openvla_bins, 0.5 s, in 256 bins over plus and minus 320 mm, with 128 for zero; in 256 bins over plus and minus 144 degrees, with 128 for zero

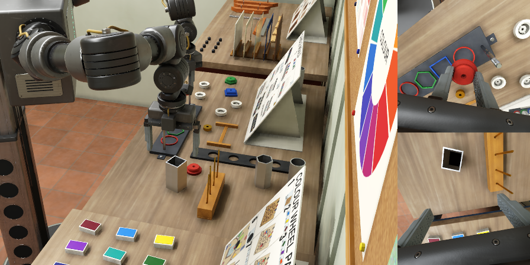R -68 40 1233, -2 85 52, 98 12 -16, 110. L -48 -161 1690, -2 85 52, 86 -25 44, 35. Base. Camera 860, 2 -85 -52

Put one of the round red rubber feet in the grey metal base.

128 128 128 128 128 128 255 128 143 137 128 128 128 0 128 128 128
